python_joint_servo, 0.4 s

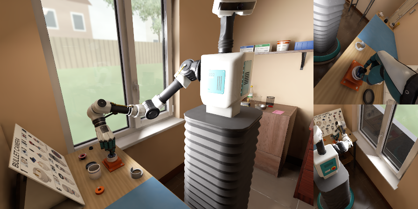R joints 32 32 78 68 -109 -81, 473 -350 83, 0 0 -100, 4 100 0, 11, tips 15 29 124, 15 66 126, 6 44 74, -10 41 66, -22 39 59. Torso joints 389. Base. Camera 742 326 520, -64 -72 -28, -74 68 -5
arm.servo_j([0.556, 0.550, 1.362, 1.183, -1.899, -1.412])
arm.gripper.move(0.011)
arm.move_thumb(0.015, 0.029, 0.124)
arm.move_index(0.015, 0.066, 0.126)
arm.move_middle(0.006, 0.044, 0.074)
arm.move_ring(-0.010, 0.041, 0.066)
arm.move_little(-0.022, 0.039, 0.059)
torso.move(0.389)
base.move(0.000, 0.000, 0.000)

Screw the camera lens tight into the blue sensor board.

arm.servo_j([0.550, 0.555, 1.370, 1.188, -1.888, -1.394])
arm.gripper.move(0.000)
arm.move_thumb(0.015, 0.037, 0.124)
arm.move_index(0.015, 0.059, 0.125)
arm.move_little(-0.021, 0.039, 0.059)
